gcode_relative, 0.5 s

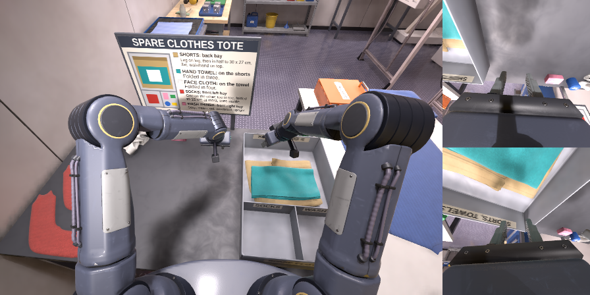R 616 -203 171, 43 18 -88, -42 91 -2, 41. L 597 20 170, 42 -2 -91, 5 100 0, 42. Base. Head 0 49. Camera 52 -1 784, 66 0 -75, 0 -100 0

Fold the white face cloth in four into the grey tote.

T1 G91 G1 X0.0 Y0.8 Z0.2
T2 G91 G1 X-0.1 Y0.9 Z0.0
M100 (base) 1.9 3.3 0.2
